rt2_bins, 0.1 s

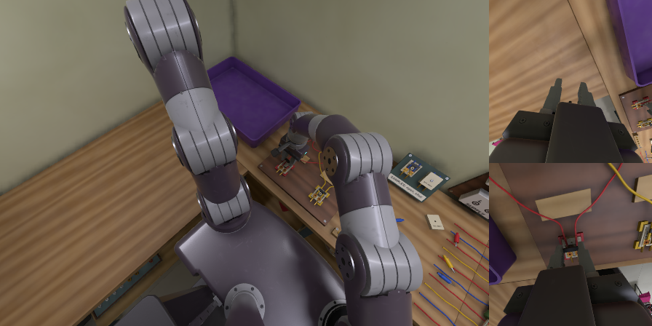R 387 207 47, 0 0 -100, 0 -100 0, 29. L 185 533 167, 0 0 -100, 76 -65 0, 34. Base. Camera -13 50 740, 34 34 -88, 71 -70 0

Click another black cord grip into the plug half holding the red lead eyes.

0 128 128 127 128 128 128 204 128 128 128 128 128 128 163 128 128 128
